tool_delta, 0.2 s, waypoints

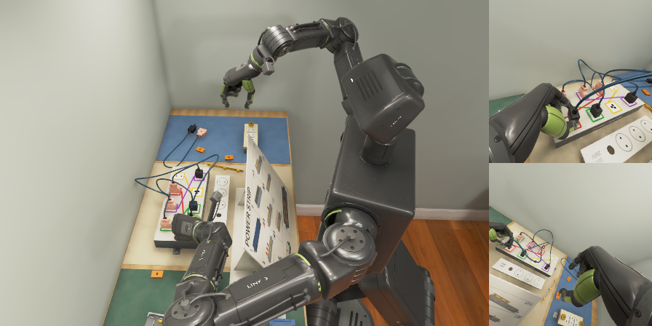R -19 593 867, -2 100 0, -100 -2 9, 29, tips 15 16 124, 15 77 125, 6 44 75, -10 41 65, -21 39 59. L -162 868 643, 3 75 66, 99 7 -12, 10, tips 13 -30 124, 15 -65 125, 7 -45 63, -10 -43 56, -22 -42 51. Base. Camera 1768, 0 70 72, 100 -1 0

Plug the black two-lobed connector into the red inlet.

R500501501500500500501t500500500m500500500r500500500l501500500 L500500500500500500490t506463482i508539479m500500500r500500500l501501500 B500500500
